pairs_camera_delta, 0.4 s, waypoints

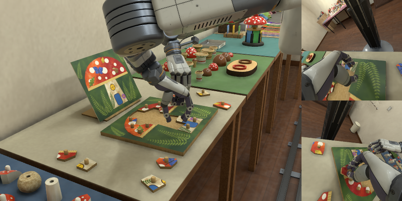R 121 -36 1162, 3 93 38, 30 35 -89, 4, tips 15 36 125, 24 55 126, 6 55 126, -10 41 61, -22 40 55. L 80 52 952, 3 92 38, -98 10 -18, 33, tips 15 -23 124, 24 -71 126, 6 -71 125, -10 -41 65, -22 -39 59. Base. Camera 483, -2 -92 -38

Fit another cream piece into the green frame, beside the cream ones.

R: position x=-96 y=+23 z=-40 rotation rx=-0.1 ry=-17.4 rz=-7.0 grip=-4 thumb thumb_x=+0 thumb_y=+6 thumb_z=-2 index index_x=+0 index_y=-1 index_z=-1 middle middle_x=+0 middle_y=-4 middle_z=-2 ring ring_x=+0 ring_y=+0 ring_z=+0 little little_x=+0 little_y=-1 little_z=+0 | L: position x=-40 y=+47 z=-114 rotation rx=+0.0 ry=+0.5 rz=+0.2 grip=-1 thumb thumb_x=+0 thumb_y=+0 thumb_z=+0 index index_x=+0 index_y=+0 index_z=+0 middle middle_x=+0 middle_y=+0 middle_z=+0 ring ring_x=+0 ring_y=+0 ring_z=+0 little little_x=+1 little_y=+0 little_z=+1 | base forward=+0 left=+0 turn_left=+0.0
